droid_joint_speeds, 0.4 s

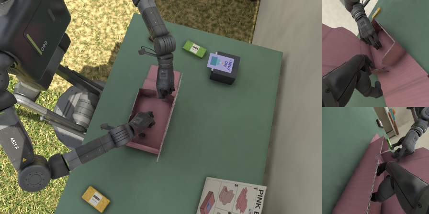R joints 32 40 -61 95 64 -39 -53, 430 -105 18, 35 2 -94, 8 100 5, 61, tips 13 8 124, 23 83 125, 6 84 125, -10 41 66, -22 39 59. L joints 45 35 -67 90 69 -46 -47, 465 74 59, 26 1 -96, -9 100 -2, 29, tips 16 -17 107, 16 -77 108, 6 -44 74, -10 -40 66, -22 -39 59. Torso joints 378. Base. Camera 544 -383 1153, -7 32 -94, 96 29 3

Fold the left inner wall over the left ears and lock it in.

[0.00, 0.00, 0.00, 0.00, 0.00, 0.00, 0.00, 0.39, 0.004, 0.001, -0.002, 0.000, 0.000, 0.000, 0.000, 0.000, 0.000, 0.000, 0.000, 0.000, 0.000, 0.000, 0.000, 0.01, -0.23, -0.05, -0.10, -0.19, -0.01, 0.17, 0.70, 0.000, 0.000, 0.000, 0.000, 0.000, 0.000, 0.000, 0.000, 0.000, 0.000, 0.000, 0.000, 0.000, 0.000, 0.000, 0.000, 0.000, 0.000, 0.000]
